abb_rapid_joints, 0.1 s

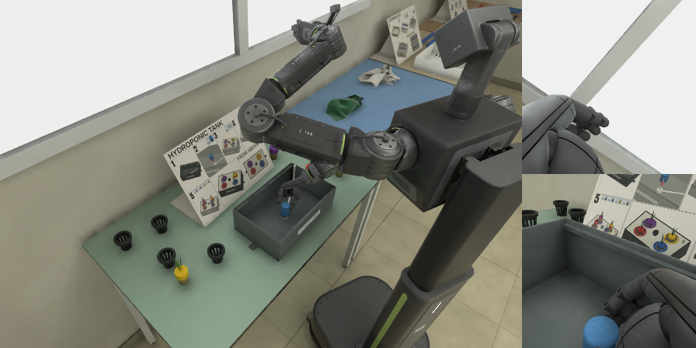R joints 48 -11 -93 77 33 -39 69, 312 315 63, -37 43 -82, 76 66 0, 24, tips 13 20 105, 19 56 106, 5 56 106, -9 36 47, -18 36 42. L joints 99 53 -62 126 43 -74 150, 536 128 595, 66 -74 -13, -74 -67 7, 81, tips 13 10 103, 18 -89 104, 3 -89 105, -11 -90 102, -24 -88 86. Torso joints 829. Base. Camera -364 735 947, 66 -32 -68, -43 -90 0
T_ROB_R: MoveAbsJ [47.8,-10.9,-93.0,76.9,33.3,-38.7,68.9], vmax, fine, tool0;
T_ROB_R: g_MoveTo 23.7;
T_ROB_R: Set_thumb [12.9,20.1,104.5];
T_ROB_R: Set_index [19.4,56.4,105.7];
T_ROB_R: Set_middle [4.9,56.4,105.6];
T_ROB_R: Set_ring [-8.6,36.1,47.0];
T_ROB_R: Set_little [-18.5,35.5,42.4];
T_ROB_L: MoveAbsJ [99.0,53.5,-62.4,125.6,43.4,-74.2,150.2], vmax, fine, tool0;
T_ROB_L: g_MoveTo 80.6;
T_ROB_L: Set_thumb [12.6,10.3,103.3];
T_ROB_L: Set_index [17.8,-89.0,104.3];
T_ROB_L: Set_middle [3.3,-89.5,105.3];
T_ROB_L: Set_ring [-10.6,-90.1,102.1];
T_ROB_L: Set_little [-23.7,-87.9,85.7];
Set_torso [828.8];
Set_base [0.0,0.0,0.0];

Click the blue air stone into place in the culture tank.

T_ROB_R: MoveAbsJ [46.9,-11.2,-93.5,74.9,33.1,-37.1,68.1], vmax, fine, tool0;
T_ROB_R: g_MoveTo 8.5;
T_ROB_R: Set_thumb [16.1,53.0,90.6];
T_ROB_R: Set_index [17.3,38.3,99.6];
T_ROB_R: Set_middle [4.5,40.0,98.4];
T_ROB_R: Set_ring [-8.7,36.3,47.0];
T_ROB_R: Set_little [-18.2,35.5,42.3];
